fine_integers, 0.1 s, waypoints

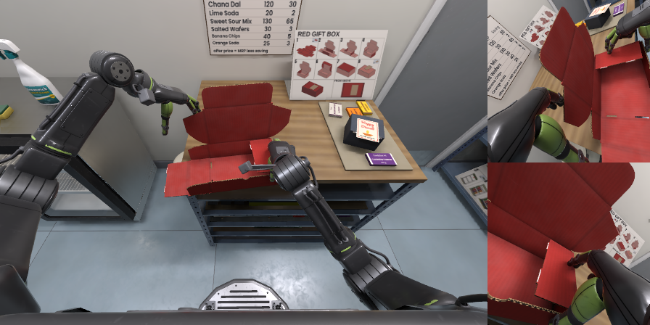R 499 -97 927, 27 -1 -96, 96 -5 27, 96, tips 15 -9 123, 23 101 126, 7 106 126, -10 40 66, -22 39 60. L 567 187 1040, 0 0 -100, -66 75 0, 96, tips 15 12 123, 21 -104 125, 4 -106 125, -13 -107 121, -28 -104 102. Base. Head 0 52. Camera 99 1 1437, 62 0 -79, -1 -100 0
49891,-9654,92658,21266,20217,2787,9600,1546,-908,12297,2319,10073,12565,667,10643,12569,-1030,3985,6612,-2157,3922,5958,56746,18692,103963,11077,-29393,-80,9600,1498,1194,12309,2068,-10401,12473,426,-10606,12529,-1259,-10663,12142,-2816,-10447,10217,0,0,0,-57,9009

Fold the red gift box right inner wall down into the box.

49876,-9649,92392,21320,20275,2658,8326,1597,-760,12370,2263,9230,12705,624,10627,12549,-1038,3982,6614,-2129,3905,5906,56695,18706,103990,11131,-29370,16,9554,1502,1197,12331,2116,-10562,12456,423,-10608,12525,-1250,-10601,12144,-2797,-10414,10179,-36,-7,-7,-141,9011
